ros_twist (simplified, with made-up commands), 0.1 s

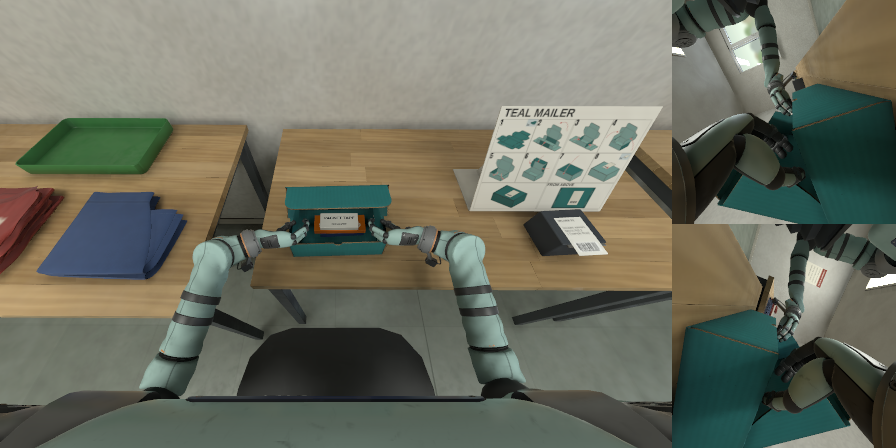R 436 -109 98, 80 49 -36, -39 87 31, 24, tips 13 17 105, 18 54 105, 4 54 105. L 431 94 102, 83 -43 -35, 33 89 -30, 24, tips 14 -18 104, 17 -54 105, 4 -54 105. Base. Head 0 52. Camera 119 0 596, 53 0 -85, 0 -100 0

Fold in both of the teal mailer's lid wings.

right_twist: {linear: {x: -0.017, y: -0.015, z: 0.009}, angular: {x: 0.00, y: 0.05, z: 0.00}}
right_gripper: {position: 0.026}
right_thumb: {thumb_x: -0.009, thumb_y: -0.039, thumb_z: 0.001}
right_index: {index_x: 0.000, index_y: 0.026, index_z: 0.007}
right_middle: {middle_x: 0.001, middle_y: 0.039, middle_z: 0.005}
left_twist: {linear: {x: -0.021, y: 0.015, z: 0.002}, angular: {x: 0.00, y: 0.05, z: 0.00}}
left_gripper: {position: 0.022}
left_thumb: {thumb_x: -0.002, thumb_y: 0.024, thumb_z: 0.001}
left_index: {index_x: 0.000, index_y: -0.040, index_z: -0.001}
left_middle: {middle_x: 0.000, middle_y: -0.034, middle_z: 0.000}
cmd_vel: {linear: {x: 0.000, y: 0.000}, angular: {z: 0.00}}
head: {pan: 0.00, tilt: 0.00}
